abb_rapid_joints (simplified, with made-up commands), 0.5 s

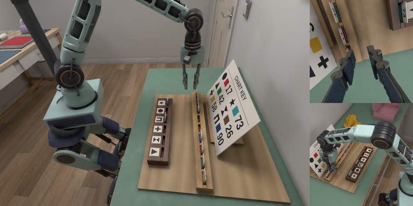R joints -20 31 -33 93 18 61 -93, 546 -41 114, 0 -1 -100, -97 26 0, 28. Torso joints 307. Camera 333 -673 592, 4 75 -66, 99 -14 -9
MoveAbsJ [-19.5,31.4,-32.8,93.0,18.4,60.9,-93.4], v10, fine, tool0;
g_MoveTo 28.0;
Set_torso [307.4];

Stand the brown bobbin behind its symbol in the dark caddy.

MoveAbsJ [-17.0,37.9,-30.5,85.3,20.5,61.8,-92.7], v100, fine, tool0;
